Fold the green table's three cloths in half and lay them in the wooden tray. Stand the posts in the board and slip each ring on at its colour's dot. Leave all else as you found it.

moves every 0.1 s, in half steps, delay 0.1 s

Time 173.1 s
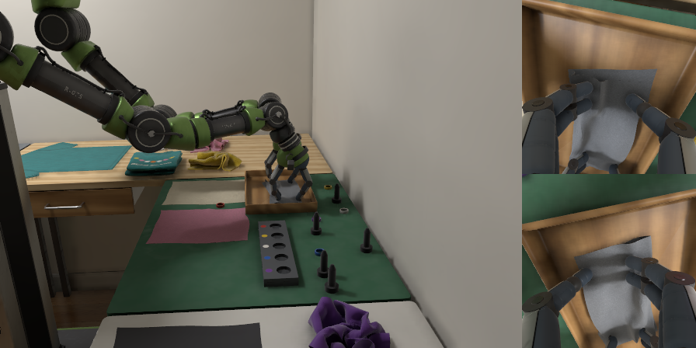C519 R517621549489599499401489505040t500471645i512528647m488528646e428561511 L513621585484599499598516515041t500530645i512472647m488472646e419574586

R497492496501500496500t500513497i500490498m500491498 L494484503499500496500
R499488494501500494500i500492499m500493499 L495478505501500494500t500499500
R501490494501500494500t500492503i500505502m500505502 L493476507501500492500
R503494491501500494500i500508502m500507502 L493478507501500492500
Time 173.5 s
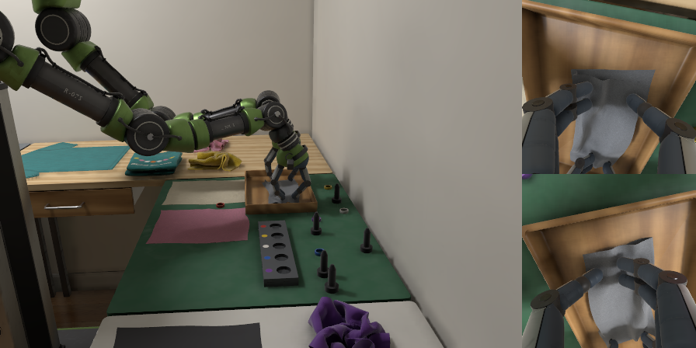C519 R517621549492600500400492505019t500483643i512518645m488519645e426563511 L513618586487599499598513515041t500530646i512472647m488472646e417575586

R505498491501500494500 L495478507501500492500
R503500491499500494500 L495482505501500494500
Rt500499500
R500498498
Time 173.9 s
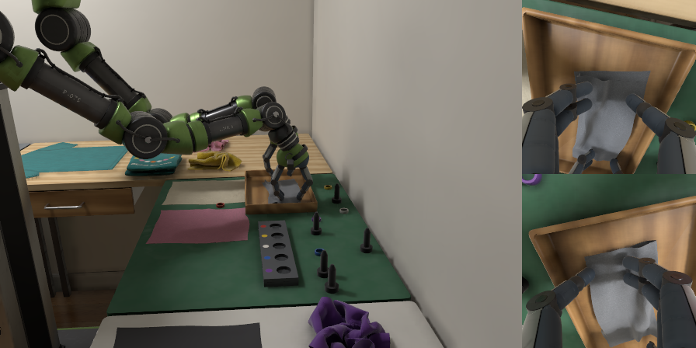C519 R518621548495600500400495505035t500474646i512525647m488525646e426564510 L512616587491600500598509515041t500530646i512472647m488472646e415577586

hold
L498498500
R498498498t500503500i500497500m500498500 L498498498
Rt500505500i500495500m500495500
Rt500505500i500495500
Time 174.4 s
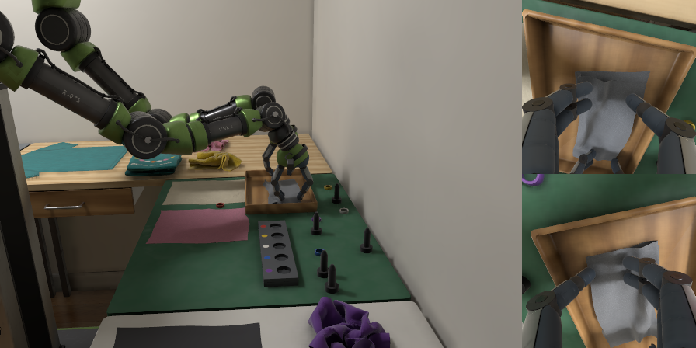C519 R518621548495600500400495505031t500476646i512523647m488524646e425564510 L512615587491600500598509515041t500530646i512472647m488472646e415577586

Rt500505500i500495500m500495500
Rt500505500i500495500m500495500
Rt500505500i500495500m500495500
Rt500505500i500495500m500495500
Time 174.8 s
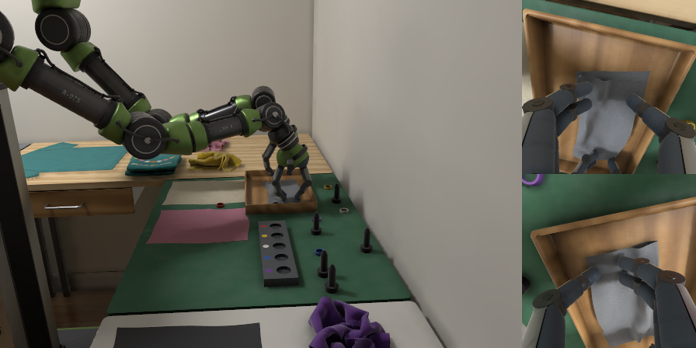C519 R518621548495600500400495505020t500481646i512518647m488518646e425564510 L512615587491600500598509515041t500530646i512472647m488472646e415577586

Rt500505500i500495500m500495500
Rt500505500i500495500m500495500
Rt500505500i500495500m500495500
Rt500505500i500495500m500495500
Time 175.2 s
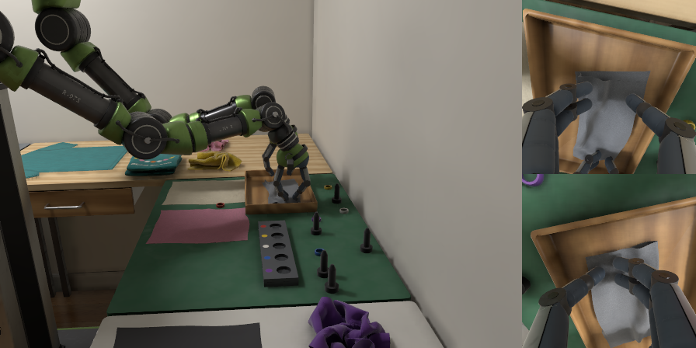C519 R518621548495600500400495505009t500487646i512513647m488513647e425564510 L512615587491600500598509515041t500530646i512472647m488472646e415577586

Rt500505500i500495500m500495500
Rt500505500i500495500m500495500
Rt500505500i500494500m500495500
Rt500506500i500494500m500495500
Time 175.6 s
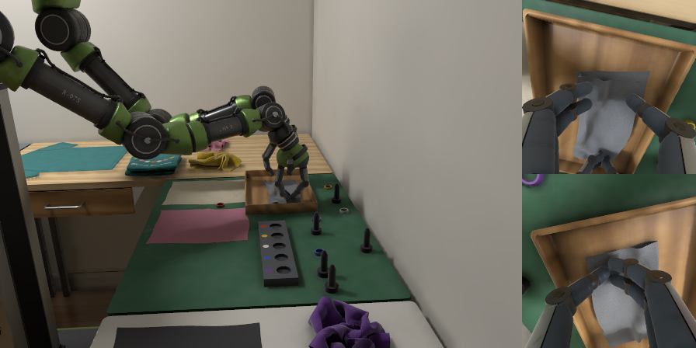C519 R518621548495600500400495505000t500493646i512507647m488507647e425564510 L512615587491600500598509515041t500530646i512472647m488472646e415577586

Rt500505500i500494500m500495500
Rm500494499
Rt500507497i500494497m500495498
Rt500512494i500490495m500491496
Rt500516491i500487493m500488494
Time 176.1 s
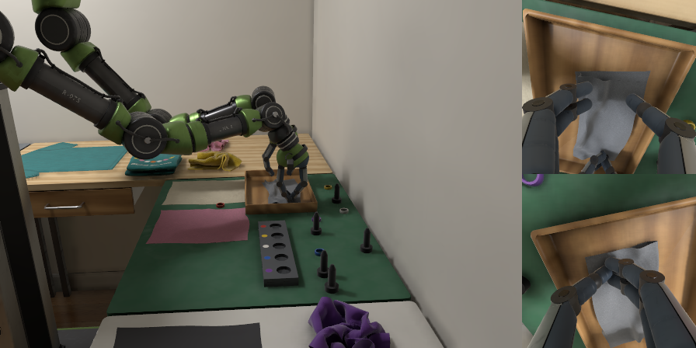C519 R518621548495600500400495505000t500496646i512503647m488504647e425564510 L512615587491600500598509515041t500530646i512472647m488472646e415577586

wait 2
Rt500497500i500502500m500501500
Rm500502500
Rt500497500
Rt500509497i500493498m500494498
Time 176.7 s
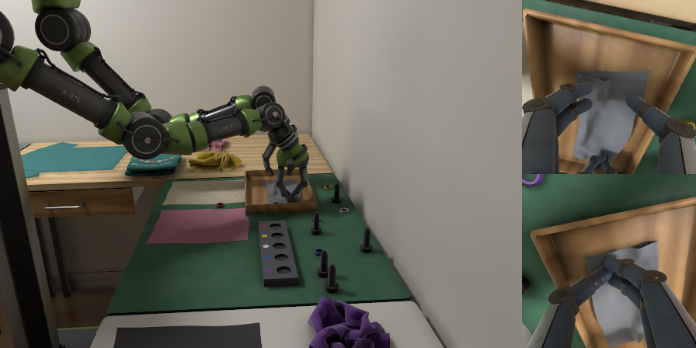C519 R518621548495600500400495505000t500495645i512504647m488504647e425564510 L512615587491600500598509515041t500530646i512472647m488472646e415577586

Rt500515495i500488496m500490496
Rt500516493i500487495m500488495
Rt500497500i500502500m500501500
hold
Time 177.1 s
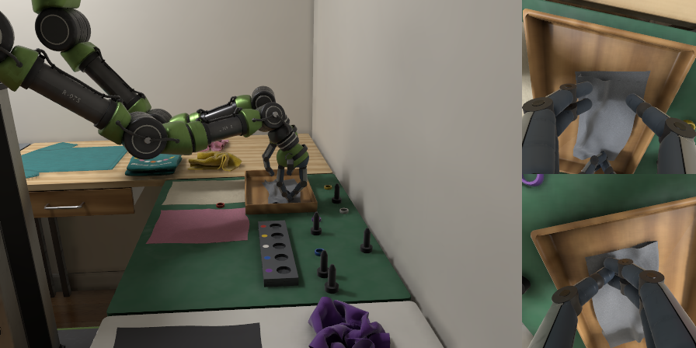C519 R518621548495600500400495505000t500498645i512503647m488503647e425564510 L512615587491600500598509515041t500530646i512472647m488472646e415577586

Rt500496500m500502500
Rt500509497i500493497m500494498
Rt500514494i500489495m500490496
Rt500515493i500487495m500489495
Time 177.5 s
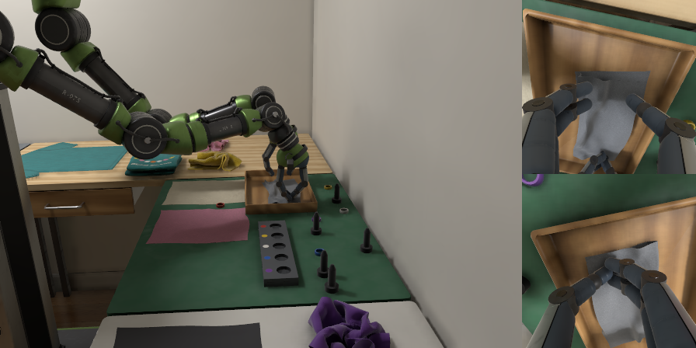C519 R518621548495600500400495505000t500497645i512503647m488503647e425564510 L512615587491600500598509515041t500530646i512472647m488472646e415577586

Rt500497500i500502500m500501500
Rt500496500m500502500
hold
Rt500500499i500500499m500500499
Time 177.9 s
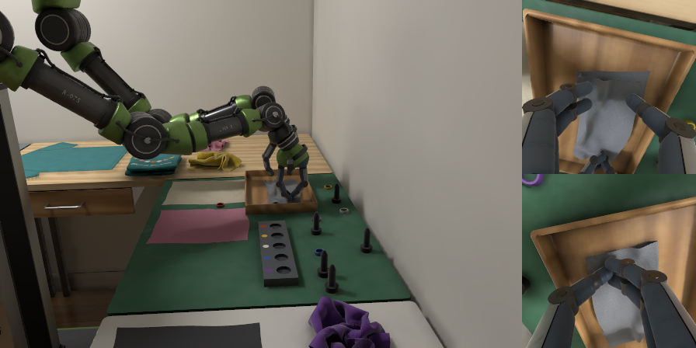C519 R518621548495600500400495505000t500495645i512504647m488504647e425564510 L512615587491600500598509515041t500530646i512472647m488472646e415577586

Rt500502499i500498499m500498499
hold
Rt500499500i500501500m500501500
Rt500489501i500510501m500510501
Rt500480501i500517500m500517500
R498500498t500480501i500520500m500520500
hold
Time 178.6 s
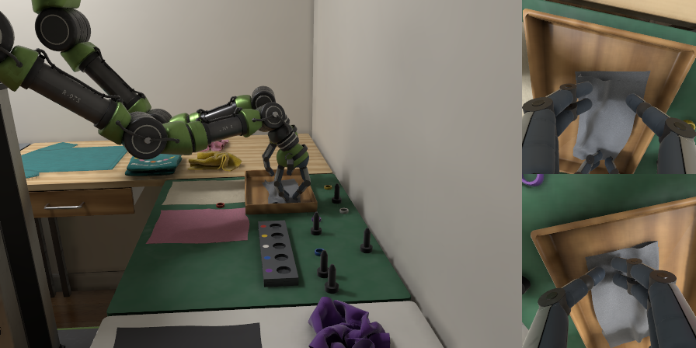C519 R518621548495600500400495505022t500479645i512518646m488518646e425564510 L512615587491600500598509515041t500530646i512472647m488472646e415577586

Ri500508500
hold
R500498498
hold
hold
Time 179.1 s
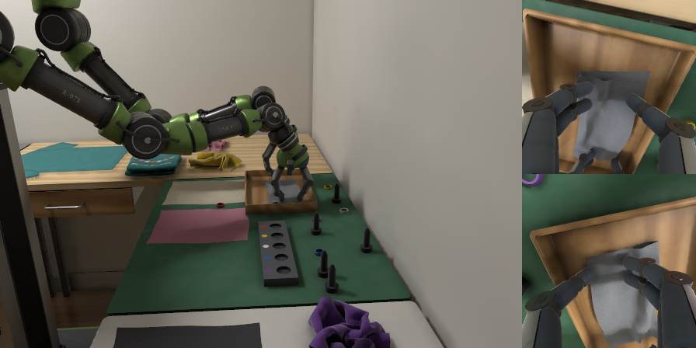C519 R518621548495600500400495505035t500473646i512525646m488526646e425564510 L512615587491600500598509515041t500530646i512472647m488472646e415577586

R498500498
hold
R498500498
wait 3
R498502498
R498504498
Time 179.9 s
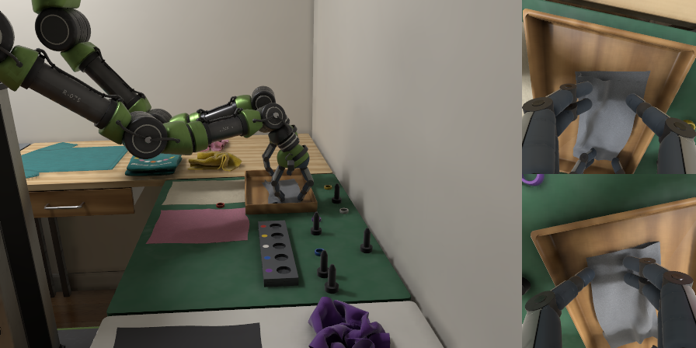C519 R518621548495600500400495505035t500473646i512525646m488526646e425564510 L512615587491600500598509515041t500530646i512472647m488472646e415577586

R498506498
R498506498
R498504498
R498502498
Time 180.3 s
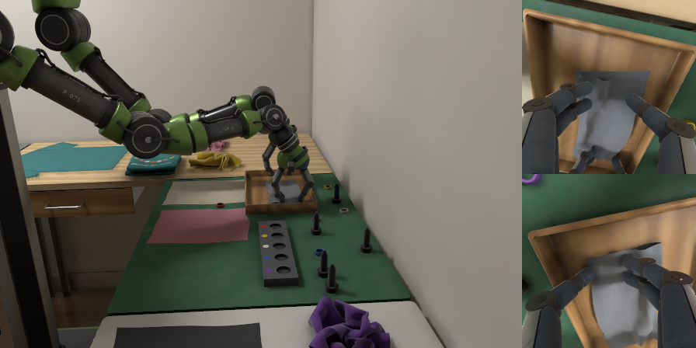C519 R518622548495600500400495505035t500474645i512525646m488526646e426564510 L512615587491600500598509515041t500530646i512472647m488472646e415577586

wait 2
Rt500505500i500495500m500496500
hold
Rm500496500
Rt500505500i500495500m500496500
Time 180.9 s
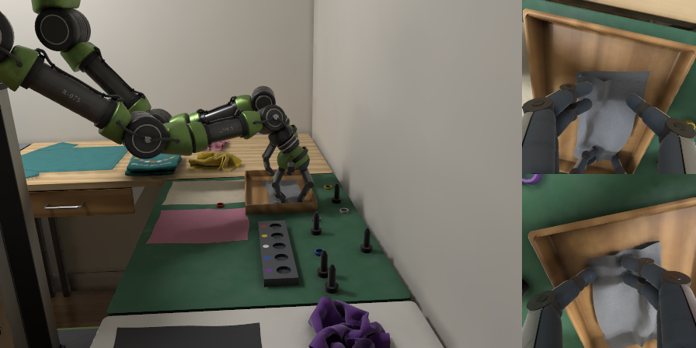C519 R518622548496600500400496505030t500476645i512523646m488523646e426564510 L512615587491600500598509515041t500530646i512472647m488472646e415577586

Ri500495500m500496500
Rt500505500m500496500
Rt500505500i500495500m500496500
Ri500495500m500496500
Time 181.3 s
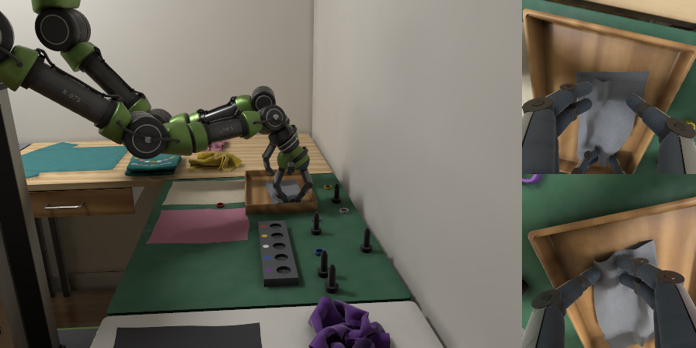C519 R518622548496600500400496505021t500481645i512518646m488519646e426564510 L512615587491600500598509515041t500530646i512472647m488472646e415577586

Rt500505500i500495500m500496500
Rt500505500i500495500m500496500
Ri500495500m500496500
Rt500505500i500495500m500496500
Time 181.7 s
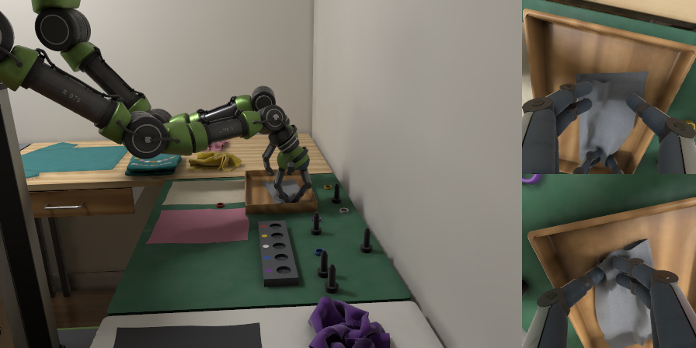C519 R518622548496600500400496505011t500486645i512512647m488515646e426564510 L512615587491600500598509515041t500530646i512472647m488472646e415577586

Rt500505500i500495500m500496500
Rt500505500i500495500m500495500
Rt500505500i500494500m500495500
Rt500506500i500494500m500495500
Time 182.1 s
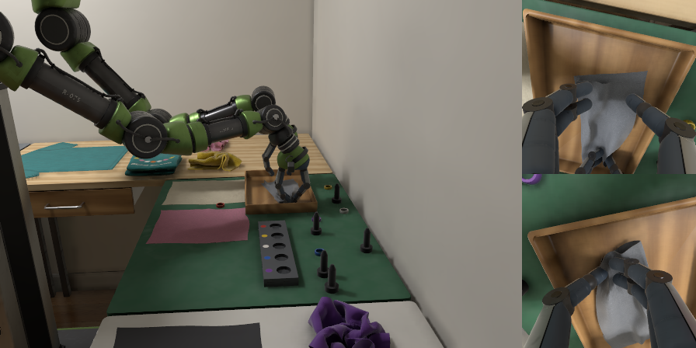C519 R518622548496600500400496505003t500490646i512508647m488511647e426564510 L512615587491600500598509515041t500530646i512472647m488472646e415577586

Rt500501499i500493499m500494500
Ri500497499m500494500
Rm500493499
Rm500493499
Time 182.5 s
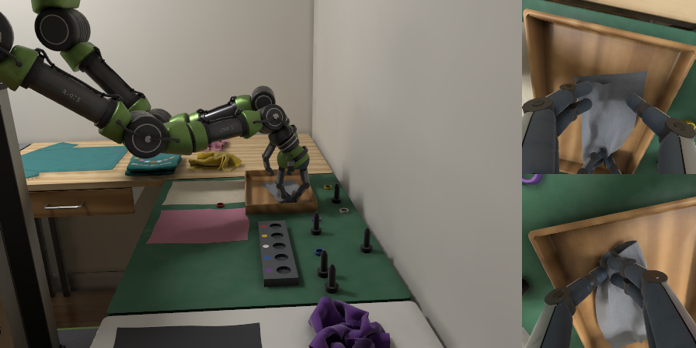C519 R518622548495600500400495505000t500489646i512506648m488507648e426564510 L512615587491600500599509515041t500530646i512472647m488472646e415577586

Rt500508497i500493497m500495497
Rt500513495i500489496m500493496
Rt500516493i500487494m500490495
Rm500490495
hold
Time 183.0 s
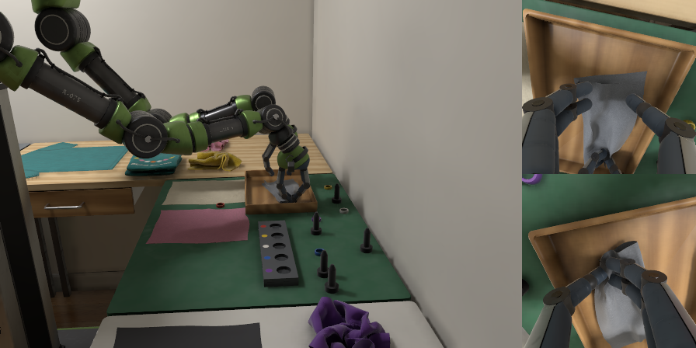C519 R518622548496600500400496505000t500490646i512504647m488505646e426564510 L512615587491600500598509515041t500530646i512472647m488472646e415577586

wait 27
R496502499
R496500499
R496496499500500498500
R496492499
R496488499
R496482501502500498500
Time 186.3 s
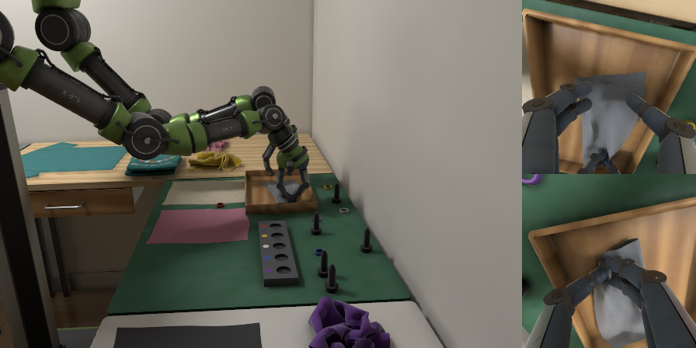C519 R518621548496600499400496505000t500491646i512504647m488504646e425565510 L512615587491600500598509515041t500530646i512472647m488472646e415577586

R496480501
R494480501
R494478501500500498500
R494476501
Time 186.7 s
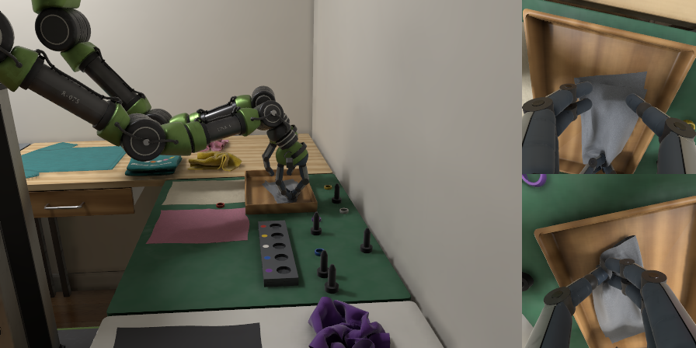C519 R518618548497600500400497506000t500491646i512504647m488504646e424566510 L512615587491600500598509515041t500530646i512472647m488472646e415577586

R494472501500500498500
R494468501
R492466503
R490466503500500498500
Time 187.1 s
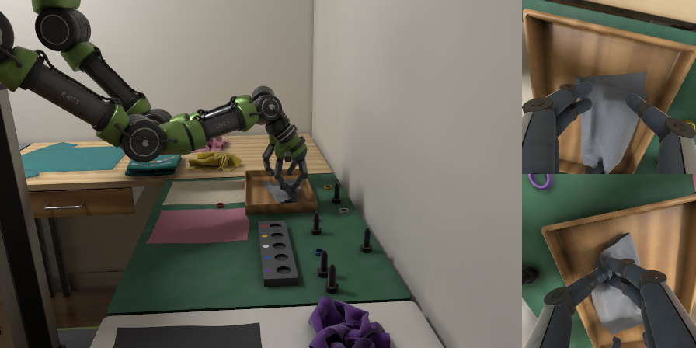C519 R517614548498600500400498506000t500491646i512504647m488504646e424566510 L512615587491600500598509515041t500530646i512472647m488472646e415577586

R490466503
R492464503
R492464503
R492464503
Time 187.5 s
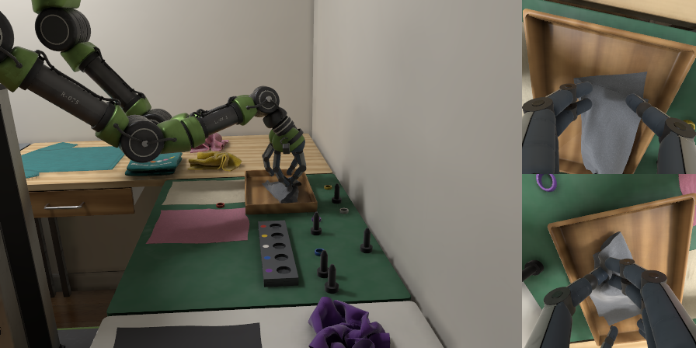C519 R516608549499600500400499506000t500491646i512504647m488504646e423566510 L512615587491600500598509515041t500530646i512472647m488472646e415577586

R492466501500500498500
R494470501
R494478501
R496484501
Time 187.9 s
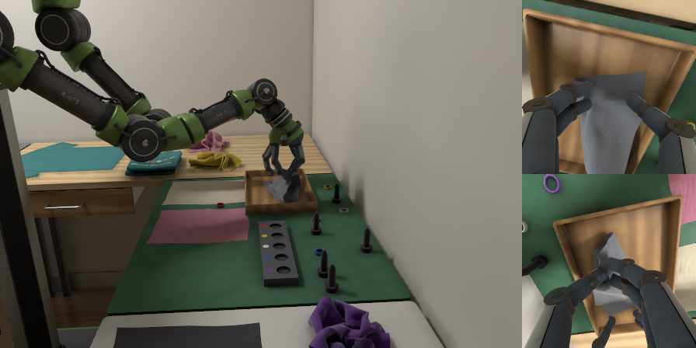C519 R515604550500600500400500506000t500491646i512504647m488504646e423566511 L512615587491600500598509515041t500530646i512472647m488472646e415577586

hold
R498494498
hold
hold
hold
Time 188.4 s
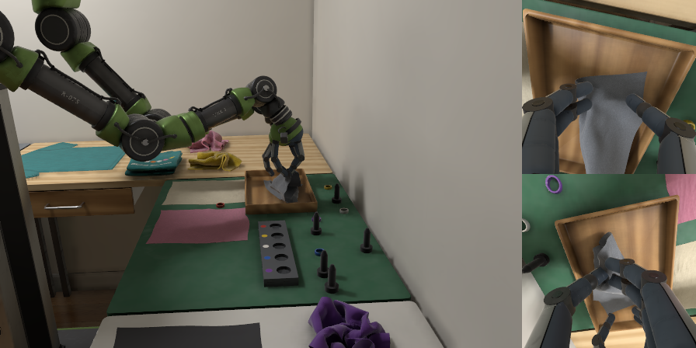C519 R515603550500600500400500506000t500491646i512504647m488504646e423566511 L512615587491600500598509515041t500530646i512472647m488472646e415577586

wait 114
R498494498 L498496500498500498500
R496490501 L498494502
R496482501 L497488507493498497500
R496474503 L497484509489496496500
R496468503 L496478511487496494500
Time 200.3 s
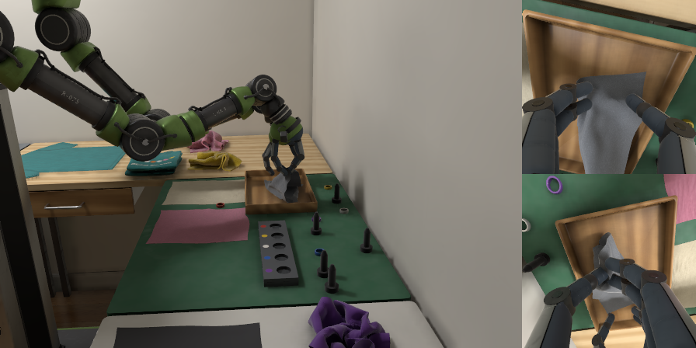C519 R515602550500600500400500506000t500491646i512504647m488504646e423566511 L512615588492600498599508515041t500530646i512472647m488472646e415577587

R495462505 L496476511485494492500
R495460505 L496474513482494491500
R495456505 L496474513482494491500
R497456505 L498474512480496491500
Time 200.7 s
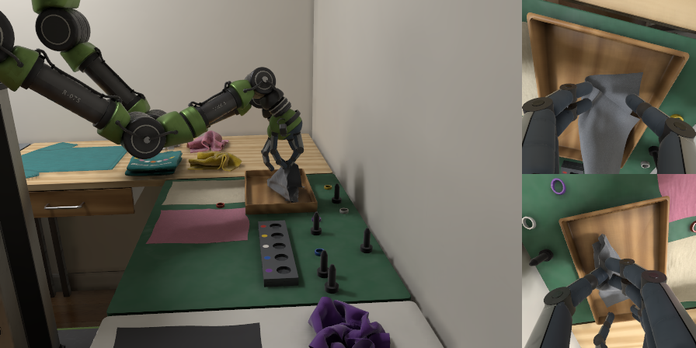C519 R515596551500600500400500506000t500491646i512504647m488504646e424564512 L512611589496599490598506517041t500530646i512472647m488472646e413578589

R497458505 L498474512479496493500
R497458505 L498478510477496495500
R496458503 L498480510475496498500
R496456503 L497482509475498498500
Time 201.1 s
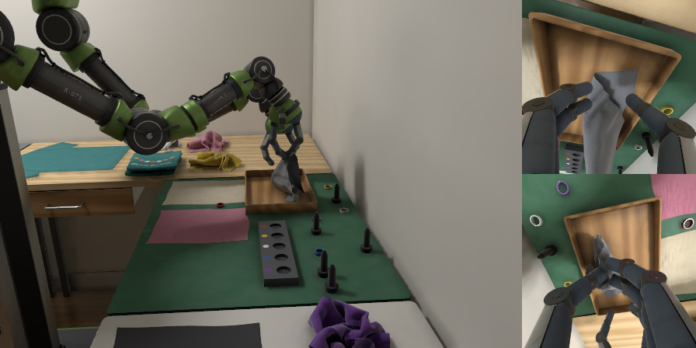C519 R514589552500600500400500506000t500491646i512504647m488504646e426562514 L512607591501597477598504519041t500530646i512472647m488472646e412579593

R494458503 L497484509474498500500
R496458503 L497484507474498500500
R496458503 L499484506474496500500
R496456503 L499484506474496500500
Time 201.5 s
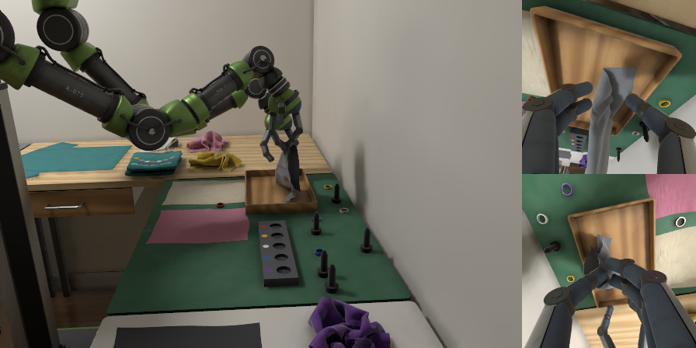C519 R514583553500600500400500506000t500491646i512504647m488504646e427560515 L512605593501593464598506520041t500530646i512472647m488472646e412579596

R496458503 L497484507474496500500
R496460501 L497486507476498500500
R496464501 L497488507478498499500
R498472500 L498490502482498501500
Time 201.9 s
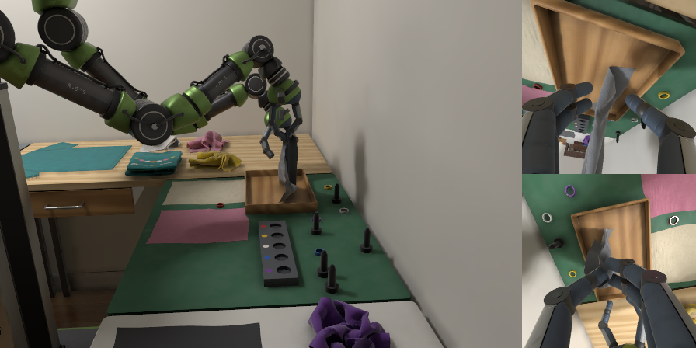C519 R514576554500600500400500506000t500491646i512504647m488504646e428557516 L512603594502587451597509521041t500530646i512472647m488472646e413578600

R498482498 L498492500488498500500
R498490498
hold
L498498498
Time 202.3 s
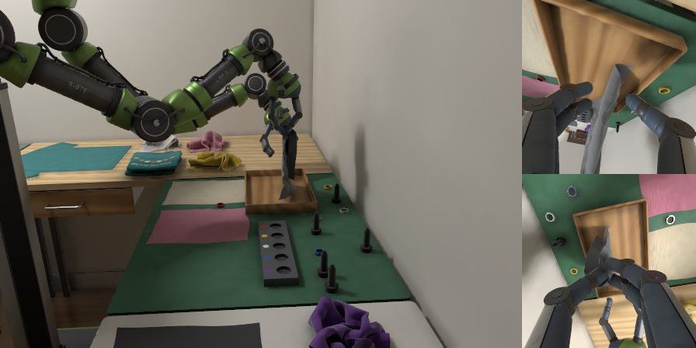C519 R514573554500600500400500506000t500491646i512504647m488504646e429556516 L512601594503583444597511521041t500530646i512472647m488472646e413578602

hold
hold
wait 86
R498496498 L493496497500498500500
R498494498 L487494496502496498500
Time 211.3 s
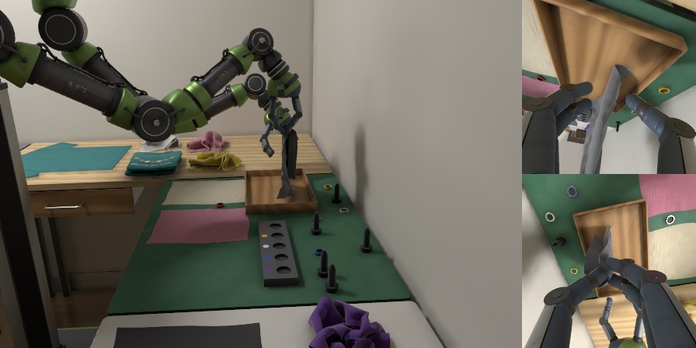C519 R514573554500600500400500506000t500491646i512504647m488504646e429556517 L512601594503583444597511521041t500530646i512472647m488472646e412578602

R498490500 L479492495504490497500
R496486501 L471488492507486495500
R496482503 L460484490509480493500
R497478505 L452482487513476492500
